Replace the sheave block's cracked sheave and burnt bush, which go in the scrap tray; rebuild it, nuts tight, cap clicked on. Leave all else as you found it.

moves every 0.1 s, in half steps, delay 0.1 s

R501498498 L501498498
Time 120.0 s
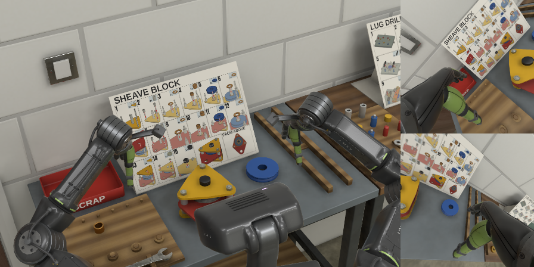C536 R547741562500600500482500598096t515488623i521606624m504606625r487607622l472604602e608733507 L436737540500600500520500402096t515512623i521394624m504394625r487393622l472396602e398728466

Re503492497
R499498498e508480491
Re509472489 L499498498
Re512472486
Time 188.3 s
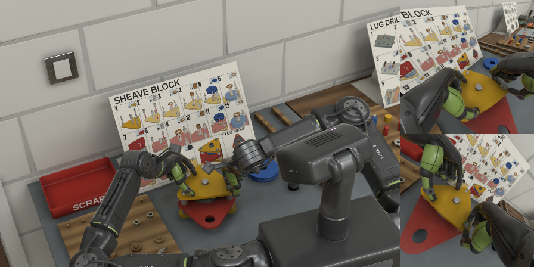C536 R505768553500600500471500596010t517529606i518565607m506543575r490540566l479539559e583716560 L476765557555583497493501400047t518496623i516411624m507456574r490460566l478461560e424750467

R503498489
R477498478 Lt494501500
R457500490
R458500507i500496499 Li496498499
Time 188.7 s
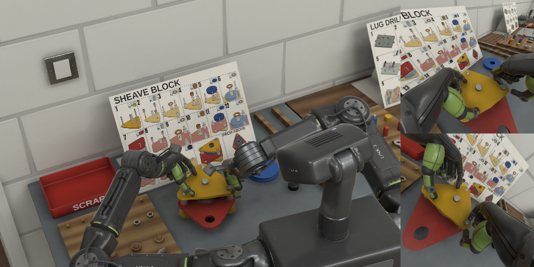C536 R504768551500600500471500596012t517529606i517570609m506543575r490540566l479539559e581715560 L476765557555583497493501400047t518496623i515412624m507456574r490460566l478461560e423750467

R494500529i500496499 Lt494501500i496497499
R530500535 L506534498497500503500t494502500
R550500518i500499500 Lt494502500
R545502497
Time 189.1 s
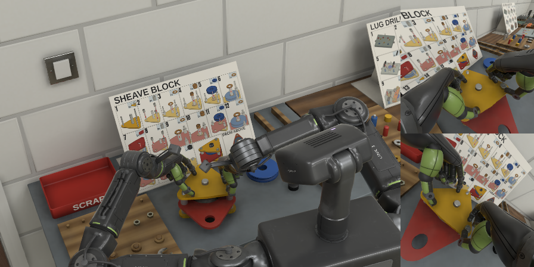C536 R503768554500600500470500596013t520526607i517565608m506543574r490540566l479539559e581716560 L475765557555583497492502400047t519495623i515410624m507456574r490460566l478461560e423751467

R509500476 Lt494503500
R472500471 Li496498500
R450500488
R456500507
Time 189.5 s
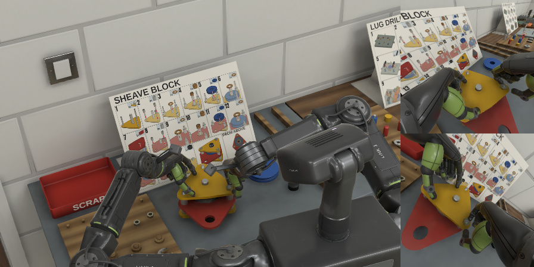C536 R504768551500600500471500596012t517529606i517569609m506543575r490540566l479539559e582715560 L476765557555584498492502400048t519497623i515412624m507456574r490460566l478461560e423750467

R494500527
R529500533 Lt494502500
R550500518
R544502499
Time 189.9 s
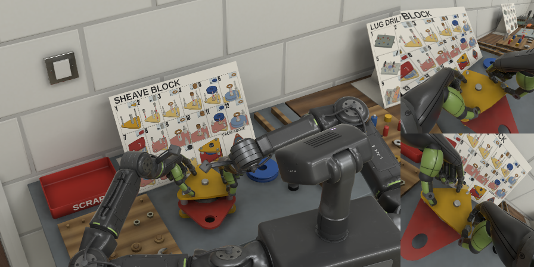C536 R503768554500600500470500596012t520527607i517565608m506543575r490540566l479539559e581716560 L475765557555583498492502400047t520496623i515411624m507456574r490460566l478461560e423751467

R508500477
R472500471
R452500487 Li496497500
R456502507
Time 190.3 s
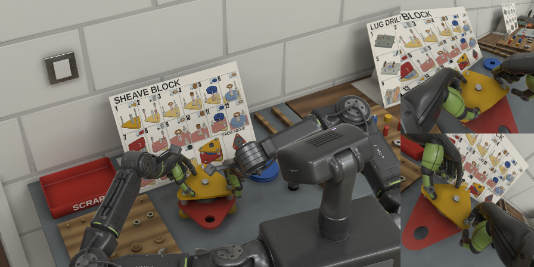C536 R504768551500600500471500596012t517529606i517569609m506543575r490540566l479539559e582715560 L476765557555584498493503400048t519497623i515412624m507456574r490460566l478461560e423750466

R494502529
R530500535 Li496497499
R550498518 Lt494503501
R543500497
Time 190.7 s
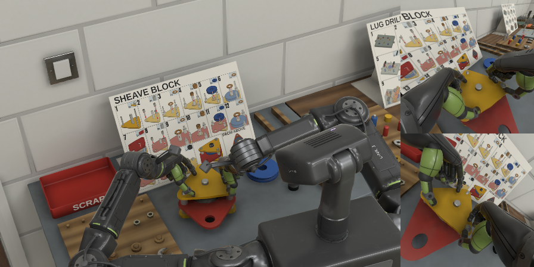C536 R505768554500600500471500596011t519528607i517565608m506543575r490540566l479539559e583716560 L475765557555583498492502400047t520496623i515410624m507456574r490460566l478461560e423751466

R508500477
R472500471
R452500487
R456500507 Li497496500
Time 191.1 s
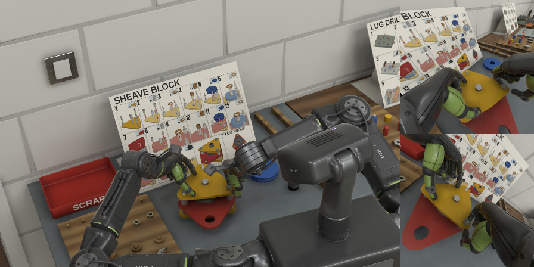C536 R502768551500600500471500596012t517529606i517568609m506543575r490540566l479539559e579715559 L476765557555584498492502400048t521497624i515412624m507456574r490460566l478461560e423750467

R492502530
R530500535
R551500518 Lt494503499
R545500497
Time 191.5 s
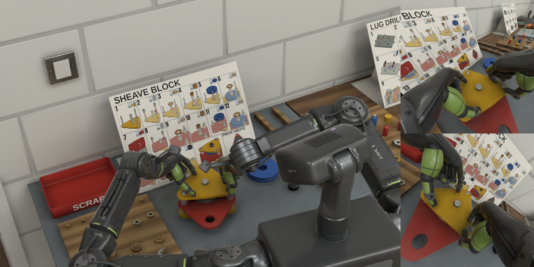C536 R503768554500600500470500596012t520527607i517565608m506543575r490540566l479539559e581716560 L475765557555583498493502400048t521496624i515411624m507456574r490460566l478461560e423751467

R508500477
R473498473
R453500489
R456500507 L506536498
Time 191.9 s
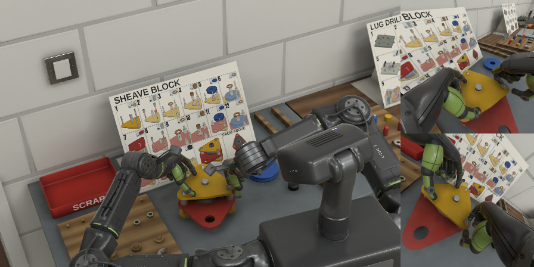C536 R504768551500600500471500596012t517529606i517569609m506543575r490540566l479539559e582715559 L476765557555584499493503400049t521497624i515411624m507456574r490460566l478461560e423750466

R492502528
R530500535 Lt493501500
R551500518 L506534500
R546500499 Lt493502500
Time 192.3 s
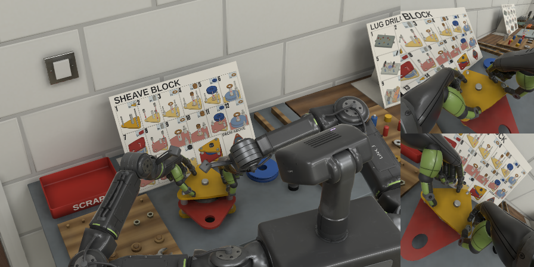C536 R505768554500600500471500596011t519528607i517565608m506543575r490540566l479539559e584715560 L475765557555583499493503400048t522496623i516410624m507456574r490460566l478461560e423751466

R508500479 Li495497499
R471500473
R450500488 Li495496500
R456500507
